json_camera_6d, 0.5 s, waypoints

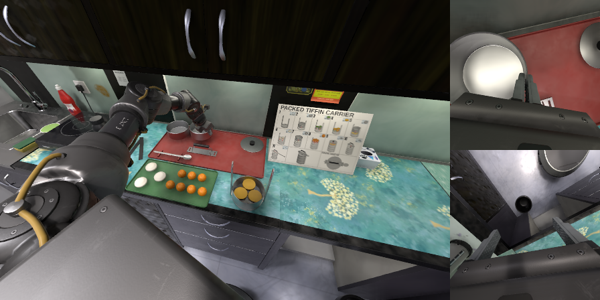R 606 317 156, 0 72 69, -84 -38 39, 110. L -91 -100 952, 29 42 86, 76 45 -47, 4. Base. Head 33 44. Camera 664, 0 -72 -70
{"right": {"position": [0.606, 0.317, 0.156], "rotation": [-0.540, 0.584, -0.606, -0.842, -0.375, 0.388], "gripper": 0.110}, "left": {"position": [-0.091, -0.100, 0.952], "rotation": [0.586, -0.788, 0.187, 0.758, 0.453, -0.469], "gripper": 0.004}, "base": [0.000, 0.000, 0.000], "head": [0.570, 0.768]}

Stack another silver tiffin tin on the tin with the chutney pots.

{"right": {"position": [0.605, 0.318, 0.156], "rotation": [-0.540, 0.585, -0.605, -0.842, -0.376, 0.388], "gripper": 0.110}, "left": {"position": [-0.084, -0.062, 0.843], "rotation": [0.714, -0.694, 0.093, 0.609, 0.549, -0.572], "gripper": 0.000}, "base": [0.000, 0.000, 0.000], "head": [0.570, 0.768]}
